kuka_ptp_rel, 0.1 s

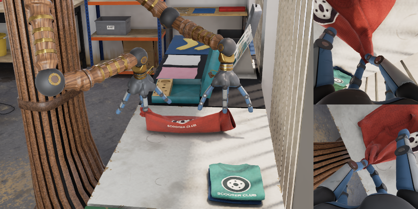R joints 65 32 -121 115 38 -84 119, 384 24 134, -8 28 -96, 56 -78 -28, 0, tips 0 -3 178, 124 0 174, 1 15 176, -124 0 174. L joints 31 47 -78 69 53 -76 -46, 752 121 133, 4 -18 -98, -17 97 -18, 0, tips 0 9 182, 116 0 177, 0 -8 183, -115 0 177. Torso joints 609. Base. Camera 1160 -1630 911, -36 85 -39, 92 38 -3

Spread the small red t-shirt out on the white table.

R: PTP_REL {A1 0.45, A2 0.44, A3 -0.53, A4 -0.61, A5 -0.25, A6 0.34, A7 0.07}
L: PTP_REL {A1 -1.28, A2 -0.20, A3 0.61, A4 -1.73, A5 0.44, A6 1.32, A7 -0.58}
